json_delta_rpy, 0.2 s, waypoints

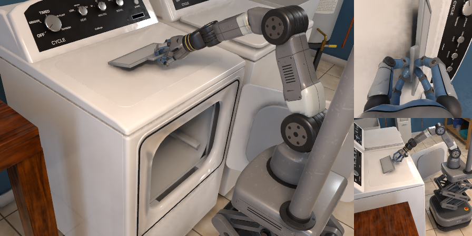R 595 -56 959, 81 14 -57, 51 -63 58, 16, tips 0 -16 121, 14 0 120, 0 13 119, -16 0 121. Camera -140 816 1486, 48 -66 -57, -77 -63 8

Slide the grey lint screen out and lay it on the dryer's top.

{"arm": {"position": {"x": -3.6, "y": -0.4, "z": -19.5}, "rotation": {"roll": -0.7, "pitch": 3.0, "yaw": 0.0}, "grip": 0.02, "thumb": {"thumb_x": 0.0, "thumb_y": 7.3, "thumb_z": -4.0}, "index": {"index_x": -11.3, "index_y": 1.0, "index_z": -5.2}, "middle": {"middle_x": -2.0, "middle_y": -9.9, "middle_z": -4.6}, "ring": {"ring_x": 18.0, "ring_y": 0.0, "ring_z": -11.0}}}
